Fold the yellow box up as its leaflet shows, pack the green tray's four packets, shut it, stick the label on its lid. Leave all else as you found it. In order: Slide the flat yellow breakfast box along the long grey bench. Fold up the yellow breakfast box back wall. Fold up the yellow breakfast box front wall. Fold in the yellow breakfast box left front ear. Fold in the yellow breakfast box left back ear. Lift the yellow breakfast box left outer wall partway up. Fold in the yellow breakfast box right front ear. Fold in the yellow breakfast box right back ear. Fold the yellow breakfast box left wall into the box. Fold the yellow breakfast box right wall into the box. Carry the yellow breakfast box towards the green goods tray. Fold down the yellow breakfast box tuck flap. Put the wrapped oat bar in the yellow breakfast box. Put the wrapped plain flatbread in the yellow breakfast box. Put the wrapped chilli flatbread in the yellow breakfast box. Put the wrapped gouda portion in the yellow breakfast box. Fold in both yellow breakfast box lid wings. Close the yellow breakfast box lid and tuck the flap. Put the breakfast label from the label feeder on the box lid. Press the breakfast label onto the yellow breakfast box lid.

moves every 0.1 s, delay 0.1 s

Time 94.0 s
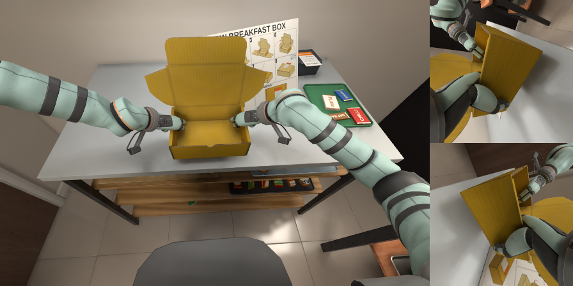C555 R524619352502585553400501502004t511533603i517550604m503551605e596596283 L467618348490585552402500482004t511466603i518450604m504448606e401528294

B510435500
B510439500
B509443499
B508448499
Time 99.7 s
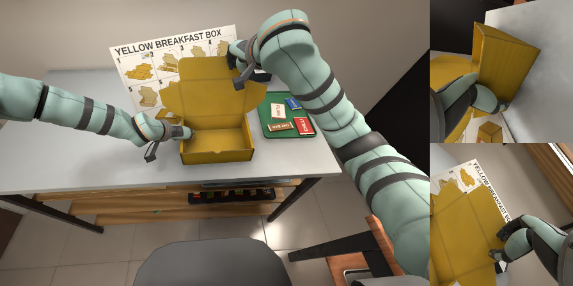C555 R514570358502594535459469586028t512519605i518560606m504559605e579584303 L473633350490585551402500481004t510466603i518450604m504449605e409543300

R487467512497525512500
R490490512498518508500
R495515512499509504500
R499526511
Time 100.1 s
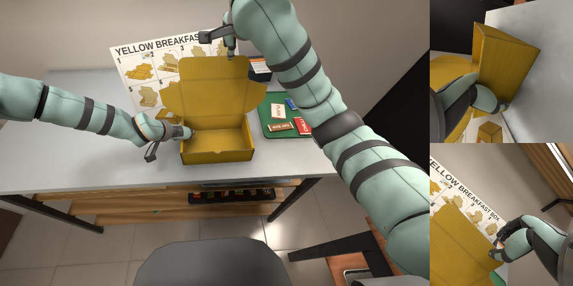C555 R509561363499595530492470595028t513519605i518560606m504559605e564576310 L473633350490585551402500481004t510466603i518450604m504449605e409543300

R500525508
R500515504
hold
hold
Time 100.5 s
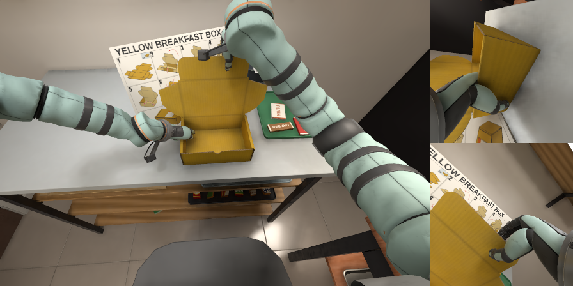C555 R509570366498595531493469595028t513519605i518560606m504559605e566580308 L473633350490585551402500481004t510466603i518450604m504449605e409543300

hold
R500499500t500505500i500494500m500495500
hold
Rt500505500i500494500m500495500
Rt500504500i500494500m500495500
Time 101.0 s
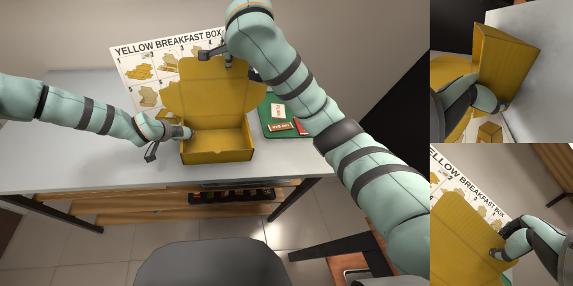C555 R509570366498595531493469595021t513522605i518556606m504556605e566580308 L473633350490585551402500481004t510466603i518450604m504449605e409543300

Rt500504500i500494500m500495500
Rt500504500i500493500m500495500
Rt500505500i500493500m499495500
Rt500505500i500493500m499495500
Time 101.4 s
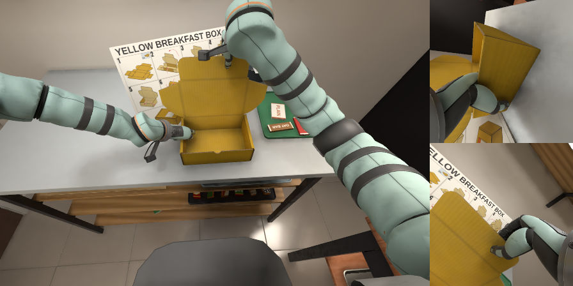C555 R509570366498595531493469595010t513527605i518549606m504550605e566580308 L473633350490585551402500481004t510466603i518450604m504449605e409543300

Rt500505500m500495500
Rt500502500m500494500
Rt500506498i500494498m500499499
Rt501513495i499491497m500498498
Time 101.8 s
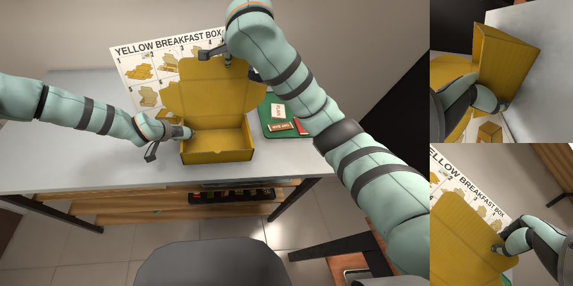C555 R509570366498595531493469595003t513529605i518544606m503544606e566580308 L473633350490585551402500481004t510466603i518450604m504449605e409543300

Rt502519492i499489495m500498497
hold
Rt502518493i499489495m501497498
Rm501496499
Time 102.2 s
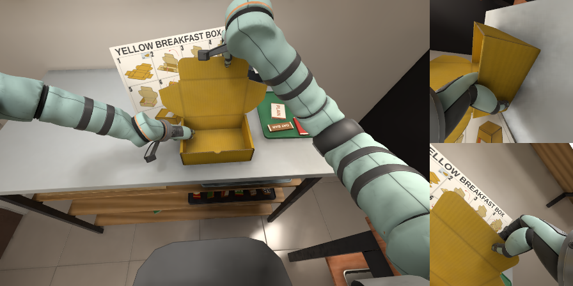C555 R509570366498595530493470595000t513531604i519542605m503543604e566580308 L473633350490585551402500481004t510466603i518450604m504449605e409543300

hold
hold
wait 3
R499499500i493488495
hold
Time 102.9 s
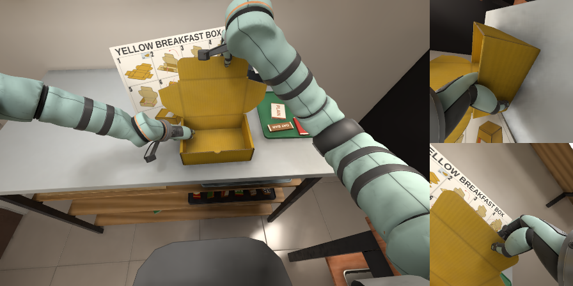C555 R509570366498595530493470595000t514531604i523541605m504543604e566580308 L473633350490585551402500481004t510466603i518450604m504449605e409543300

hold
hold
hold
R501500490513500501500
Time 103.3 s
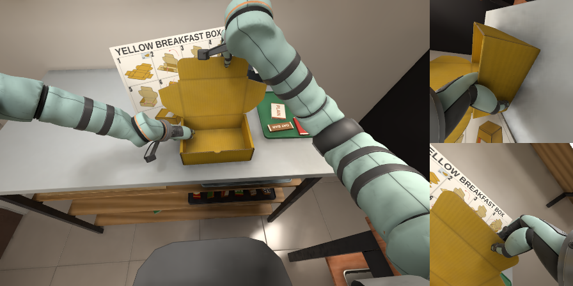C555 R509570366498595530493470595000t514530605i523540605m504542604e566580308 L473633350490585551402500481004t510466603i518450604m504449605e409543300

R501501481524500502500
R501503480528500503500t502519493i494488494e530518486
R501506484528500502500e531513486
R500509487527499502500e528512485
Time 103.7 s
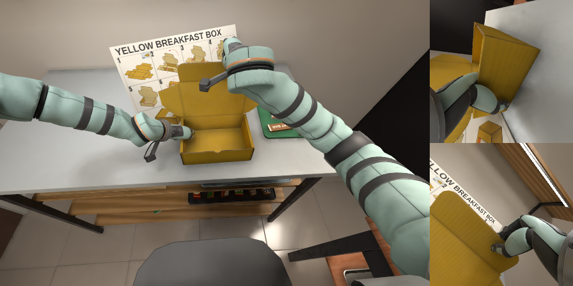C555 R509570360496577564495436577000t513530604i518542605m504542604e577587303 L473633350490585551402500481004t510467603i518450604m504449605e409542300

R501512489526499502500t503518493i499489495m500497498e525511485
R501516491524500502500e521510487
R501519494522500501500t504517494m500495497
R499521498521499501500t503515495i496486494
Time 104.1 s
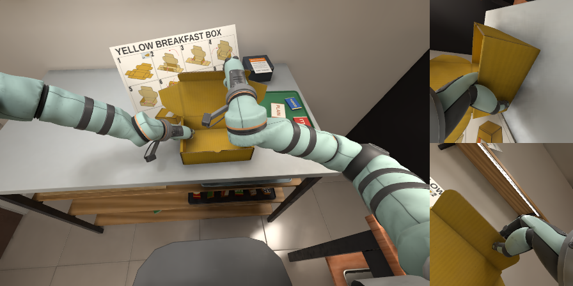C555 R510574357494553585497415553000t514534604i521543606m504544605e583591298 L473633351490585551402500481004t510467603i518450604m504449605e409543300

R499522502519499501500i495484493m500492496
R499523504516500501500
R499522506514500501500
R499521508512500500500i500487494e496504499
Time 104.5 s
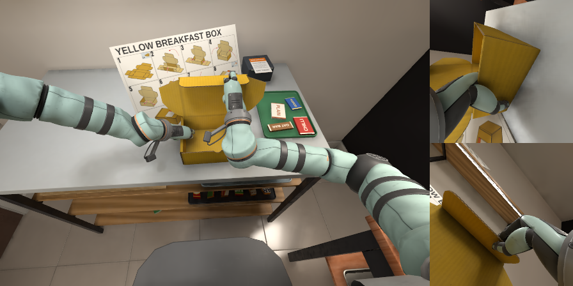C555 R509582358493528596499404528000t513533604i516543606m503544605e586595294 L473633351490585551402500481004t510467603i518450604m504449605e409543300

R499519510510500500500
R499517512507500500500
R498515512504499500500t502516493i494484493
R498510507
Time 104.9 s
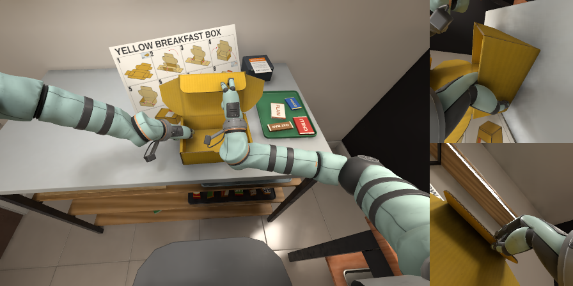C555 R509588363493512599499401512000t515532605i523545606m503546605e583597294 L473633351490585551402500481004t510467603i518450604m504449605e409543300

R498506502
hold
hold
Rt501515494m501490494
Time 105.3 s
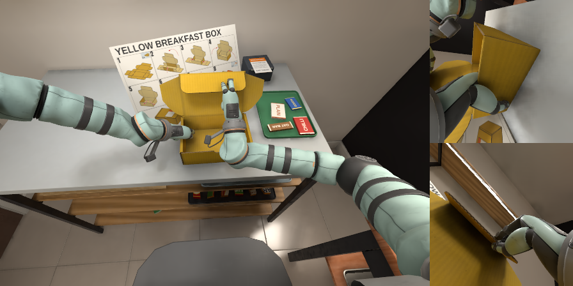C555 R509589363493512599499401512001t515532604i520545606m503546606e582597294 L473633351490585551402500481004t510467603i518450604m504449605e409543300

hold
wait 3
R499501495496500500500t501510497i497488496m500493497 Lt503489496i500504499m500506498
R500498489494500499500t500502499i499497499m500498499 Lt501497499i500501499m500502499
R500494486494500499500t500499500i500501500m500501500 Lt500501500i500499500m500499500
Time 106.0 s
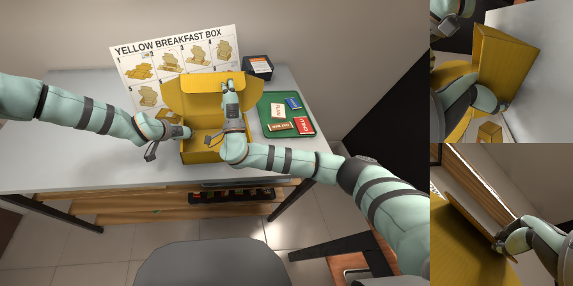C555 R509589362493513599500401513001t515532604i521545606m504546605e583597294 L473633351490585551402500481004t510467603i518450604m504449605e409542300

R500490484494500499500t500499500i499501500m500501500 Lt500501500i500498500m500498500
R500486480494500500500t500498500i500501500m500502500e506498497 L499500499t500502500i500498500m500498500
R501484477495500500500t500497500i500502501m500503500e506499497 L499497499t500502500i500497500m500497500
R502484472496500499500t500493500i499507500m500507500e505503495 L499497499t501509500i500493501m500494500
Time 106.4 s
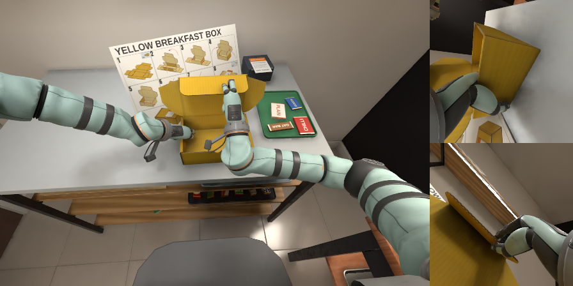C555 R509585355493521597499402521005t514530605i520548607m504548605e586597292 L473633350490585551402500481009t510469604i518448604m504447606e409542300

R502485467497500499500t499488500i498516497m500512500e504506493 Lt502510500i500491501m500494499
R502485467497500500500t499484500i498514497m500515500e501506493 Li500493501m499495500
R503484472497501500500t499482500i498519497m500518500e500505495 L500498498t502505501i500498501
R508481487498501500500t499488500i499512499m499511500 L500494495
